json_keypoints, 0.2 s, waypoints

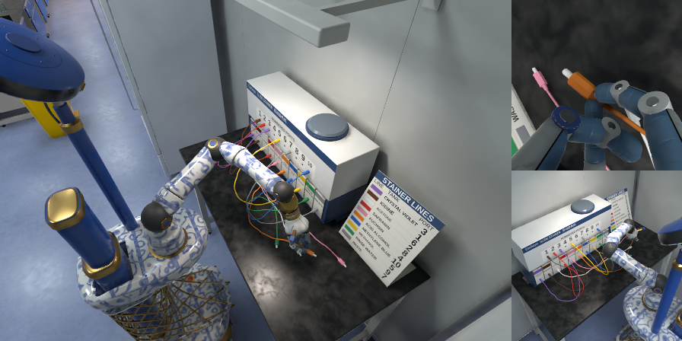R 511 -322 924, 12 -50 -86, -36 78 -50, 15, tips 0 28 102, 9 2 144, -8 1 145. Base. Camera 114 -739 1892, 31 64 -70, 88 -47 -3
{"arm": {"points": [496.9, -262.5, 1026.8, 517.4, -335.7, 932.3, 504.8, -308.5, 914.9], "thumb": [0.0, 28.4, 101.7], "index": [8.8, 1.5, 144.4], "middle": [-8.4, 1.4, 144.7]}, "base": [0.0, 0.0, 0.000]}

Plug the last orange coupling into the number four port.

{"arm": {"points": [497.1, -215.4, 1051.8, 518.2, -283.0, 954.5, 508.4, -268.8, 944.5], "thumb": [0.0, 28.3, 101.8], "index": [-5.6, -0.5, 137.5], "middle": [6.1, 0.3, 137.6]}}
